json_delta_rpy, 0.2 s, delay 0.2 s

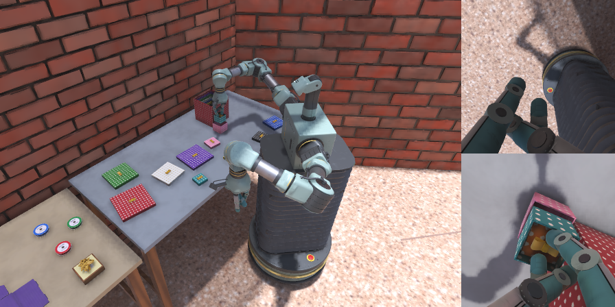R 416 -407 954, 0 0 -100, 61 -79 0, 31, tips 0 34 130, 16 9 154, -16 10 155. L 402 421 1085, 0 0 -100, 69 -72 0, 32, tips 0 -34 130, 16 -14 157, -15 -7 155. Base. Camera 487 1148 1936, -6 -76 -64, -100 9 -1

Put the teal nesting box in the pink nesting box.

{"right": {"grip": 0.35}, "left": {"position": {"x": 0.3, "y": 0.0, "z": -0.1}, "grip": 0.23}}
